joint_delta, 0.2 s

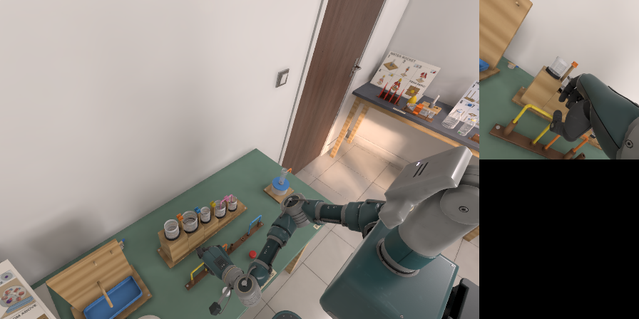R joints 51 1 -103 99 -21 -101 100, 460 175 120, 57 0 -82, 82 0 57, 8, tips 17 30 106, 18 64 108, 7 44 75, -10 40 66, -21 39 60. Torso joints 760. Base. Camera 138 408 1005, 47 -54 -69, -70 -71 8

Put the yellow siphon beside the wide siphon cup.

R500499500498500500500499t500501500i500499500m500500500r500500500l501500500 B500500500
